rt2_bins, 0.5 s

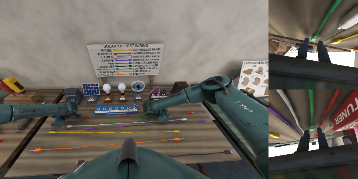R 445 -253 24, 15 -75 -65, 98 20 0, 22. L 427 494 26, -3 76 -64, -100 -4 0, 25. Base. Camera 113 -4 570, 75 -3 -66, -5 -100 0

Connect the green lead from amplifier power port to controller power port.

0 128 126 120 128 128 128 205 128 130 118 128 128 128 198 128 128 128
